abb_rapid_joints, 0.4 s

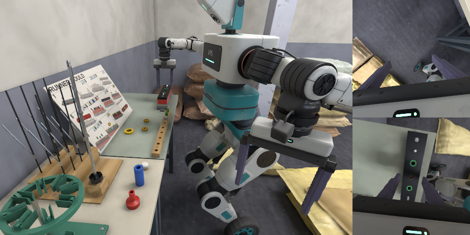R joints 85 91 -78 135 -85 95 -30, 294 -358 108, 0 0 -100, -96 28 0, 68. L joints 107 126 -91 127 -90 106 -134, 180 520 116, 0 0 -100, 71 -71 0, 128. Torso joints 234. Base. Camera 450 772 450, -18 -88 -44, -98 19 1
T_ROB_R: MoveAbsJ [84.7,90.6,-78.1,134.6,-85.3,94.8,-29.6], vmax, fine, tool0;
T_ROB_R: g_MoveTo 67.9;
T_ROB_L: MoveAbsJ [107.1,126.1,-90.6,126.9,-90.3,106.4,-134.1], vmax, fine, tool0;
T_ROB_L: g_MoveTo 128.0;
Set_torso [233.6];
Set_base [0.0,0.0,0.0];

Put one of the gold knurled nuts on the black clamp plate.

T_ROB_R: MoveAbsJ [91.7,80.1,-79.1,132.7,-81.2,99.2,-20.5], vmax, fine, tool0;
T_ROB_R: g_MoveTo 39.9;
T_ROB_L: MoveAbsJ [107.4,126.1,-90.8,126.9,-90.3,106.6,-134.1], vmax, fine, tool0;
